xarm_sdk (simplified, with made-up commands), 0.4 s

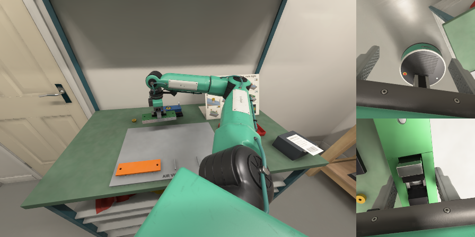R 487 -492 121, -1 -1 -100, -70 72 0, 56. L 670 209 326, 0 0 -100, 0 -100 0, 110. Base. Head -58 36. Camera 102 -76 509, 43 -69 -59, -85 -53 0
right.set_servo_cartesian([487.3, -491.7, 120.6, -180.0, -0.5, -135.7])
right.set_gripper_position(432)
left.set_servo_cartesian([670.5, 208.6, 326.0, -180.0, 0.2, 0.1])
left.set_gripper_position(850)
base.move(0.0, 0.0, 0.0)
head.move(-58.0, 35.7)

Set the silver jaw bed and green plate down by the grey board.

right.set_servo_cartesian([484.0, -486.1, 53.9, -180.2, -0.5, -136.1])
right.set_gripper_position(354)
left.set_servo_cartesian([670.6, 208.3, 325.8, -180.0, 0.1, 0.1])
